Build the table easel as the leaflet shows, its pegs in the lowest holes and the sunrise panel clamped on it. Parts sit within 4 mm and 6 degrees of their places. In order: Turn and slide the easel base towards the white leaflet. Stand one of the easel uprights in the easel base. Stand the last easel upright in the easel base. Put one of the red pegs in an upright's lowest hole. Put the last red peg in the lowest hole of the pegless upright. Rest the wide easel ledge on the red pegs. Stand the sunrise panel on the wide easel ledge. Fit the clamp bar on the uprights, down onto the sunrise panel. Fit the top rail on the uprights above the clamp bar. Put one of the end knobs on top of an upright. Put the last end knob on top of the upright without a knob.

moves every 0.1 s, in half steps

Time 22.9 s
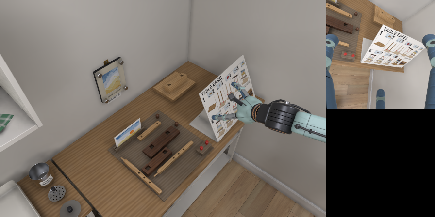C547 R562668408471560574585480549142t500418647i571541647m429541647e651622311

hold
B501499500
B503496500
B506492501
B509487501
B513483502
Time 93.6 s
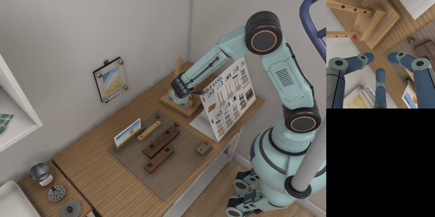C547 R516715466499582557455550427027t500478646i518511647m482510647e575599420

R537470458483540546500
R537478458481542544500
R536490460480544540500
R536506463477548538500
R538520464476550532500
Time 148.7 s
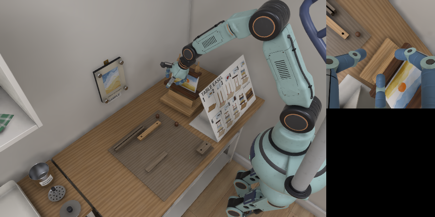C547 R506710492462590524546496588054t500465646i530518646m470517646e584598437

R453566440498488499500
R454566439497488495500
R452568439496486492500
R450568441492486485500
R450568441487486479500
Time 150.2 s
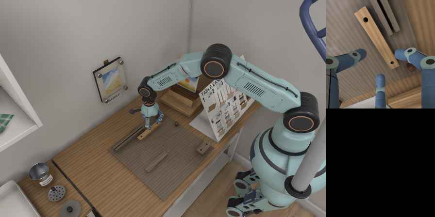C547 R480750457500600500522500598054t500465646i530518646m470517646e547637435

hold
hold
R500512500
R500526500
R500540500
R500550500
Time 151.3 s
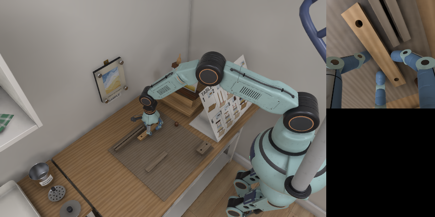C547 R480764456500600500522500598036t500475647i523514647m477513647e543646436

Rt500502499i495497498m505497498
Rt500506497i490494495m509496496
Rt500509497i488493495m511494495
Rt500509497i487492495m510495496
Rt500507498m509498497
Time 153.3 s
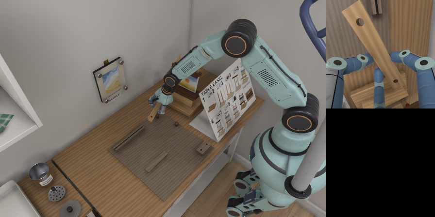C547 R490734472467593514481479596027t500479645i523513646m483506644e565613437

R539424553526460506500
R541422554525458498500
R541420557524458494500
R540420559522458489500
R540422559519456487500
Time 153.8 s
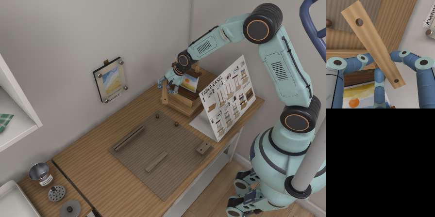C547 R500715485460589521450460577027t500479645i523513646m483506644e581600437

R540422559513456485500
R540424559506454484500i487492495m507502498
R538430560498454480500
R538440560489454478500
R539452563481454479500
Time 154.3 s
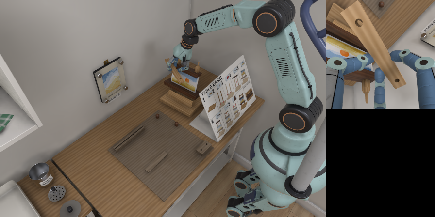C547 R512693503469595507415469543027t500479645i524513647m484507644e588598442

R537462562477456481500
R534472556477460486500
R532480550479464491500
R523488535484474494500
R513494519490484497500
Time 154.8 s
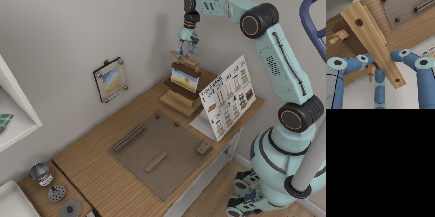C547 R521686516481597482403484516027t500479645i524513647m484507644e584611460

R505496507496492499500
R500498503497496500500
hold
R502500501i487491494m507502498
hold
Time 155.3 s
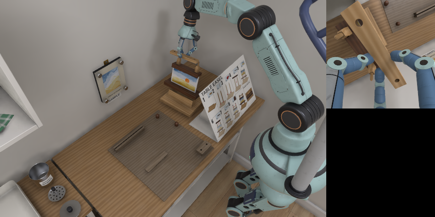C547 R522685517483596477402485511027t500479645i524513647m484507644e584614462

hold
Ri486493494m506498497
hold
hold
R503502505m506500498
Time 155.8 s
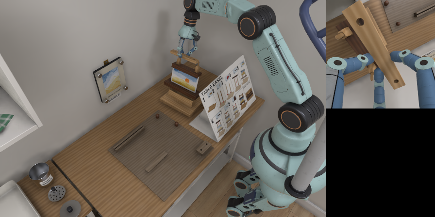C547 R522685517483596477402485511027t500480645i523513646m484506643e584614462

R510506513m507501498
R518510525500502500500i488492495
R526514534500504500500
R526516537500504500500
R525516536503504500500m507501498
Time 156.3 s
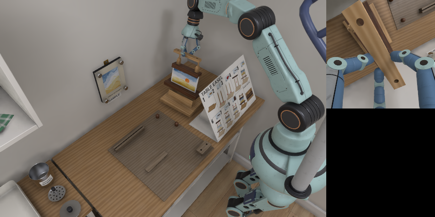C547 R527688524483596477402485513027t500480644i523513646m484506643e585616466

R518516525
R511516515m507502498
R505512507
R502506501
hold
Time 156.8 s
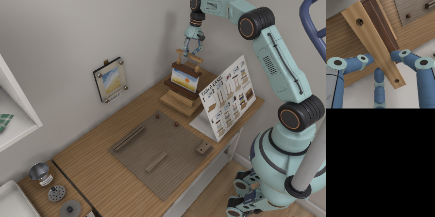C547 R530692528483596479402485514027t500480644i523513646m484507643e586618468

R498500499i488491494
hold
hold
R500500500
R500504500
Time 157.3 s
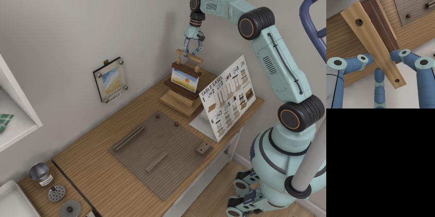C547 R530692528483596479402485514027t500480644i524513646m484507643e586618468

R498508499
R500510497
R500512497
R498510499499502502500
R498510499
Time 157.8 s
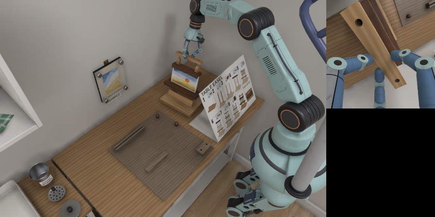C547 R530694528482596478402485515027t500480644i524513646m484507643e586618468

R500512497500500500500
R500512497
R498510499
R498510499
R497512497
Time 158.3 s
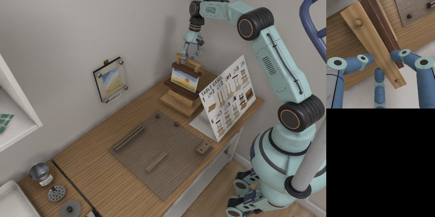C547 R529698527482596479402485514027t500480644i524513646m484507643e586619469

R497510497
R498508499
hold
R500500500
hold
R500500500
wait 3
Rt500503499i490493496m505501499
Rt500501500i496497499m502501500
Rt500499500i501500500m499500500
Rt500497500i502501500m497502500
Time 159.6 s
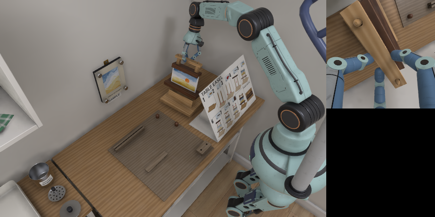C547 R529698527482596478402485514028t500479645i525513647m484507644e585619469

Rt500495500i504502500m496503500
Rt500489501i506505500m489508502
Rt500489502i505504500m490508503
Rt500493501i501502500m492506502
Rt500497501m496504501
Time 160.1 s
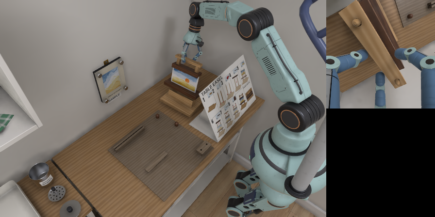C547 R529699527482596478402485514050t500467646i531518647m473515646e585619469

hold
hold
R502492501
R503482503
R503466503502502501500m499500500
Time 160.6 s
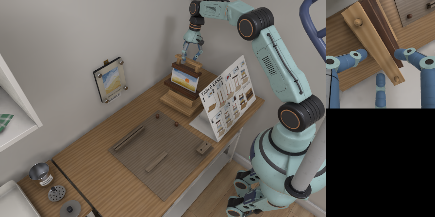C547 R529696527482596479402485515052t500466647i530517647m471517646e586618468

R500456500504504501500t500505500i496497500m504498500
R489454488513510503500
R475464471521518507500t500505500i495497500
R461482452531526513500t500505500i495498500m504498500
R452506442536532517500t500505500i495498500m503498500
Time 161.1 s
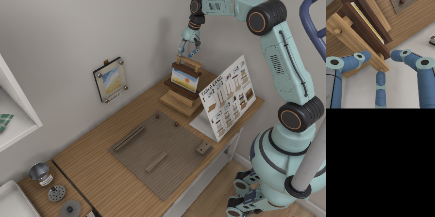C547 R524688522475597496406476524041t500472647i525514647m475515646e589606456

R450530438533534520500i497498500m503498500
R450552441527532520500t500503499i496497498m503498499
R454568449517530517500t500501500i499499500m502499500
R454578452507528514500
R457582454498524509500t500499501
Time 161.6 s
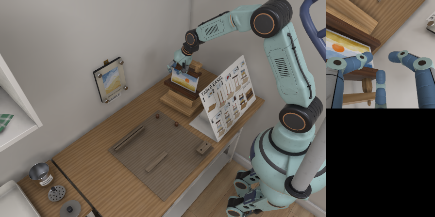C547 R510704506464590525423456546032t500476647i521512647m479512646e587599442

R459580456492522506500t500499500
R459582456487522503500
R459582456486522501500
R456580456483522496500
R455580455478522489500
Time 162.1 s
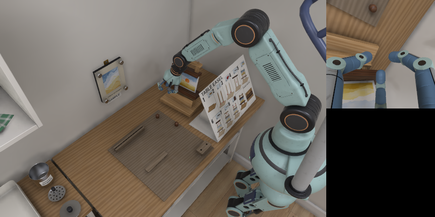C547 R498727494469593520434464566033t500475646i521512647m479512646e573609444

R455580457473522480500
R456578459473522473500
R458574460476522470500
R463562467479518472500
R474544475485512480500
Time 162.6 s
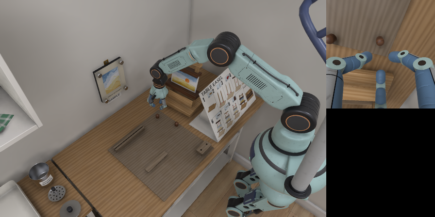C547 R489745484494600504443493582033t500475646i521512647m479512646e555632447

R486526486492508488500
R492512494497504495500
hold
R498502499500500500500
hold
hold
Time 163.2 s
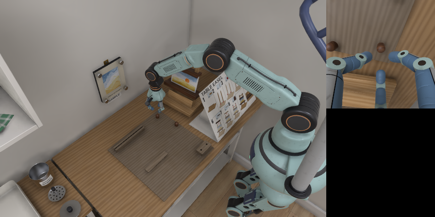C547 R487748481500600500446500584033t500475646i521512647m479512646e552639447

hold
R500508500
R500518500
R500532503
R500540503
R500546500
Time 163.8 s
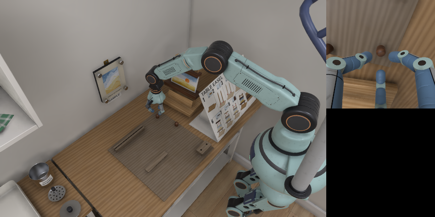C547 R487754482500600500446500584033t500475646i521512647m479512646e550643448

R499542502
R500536500
R500528500t500506500i495497500m504497500
R500518500t500512500i489494500m509494500
R500510500t500512500i489494500m510494500
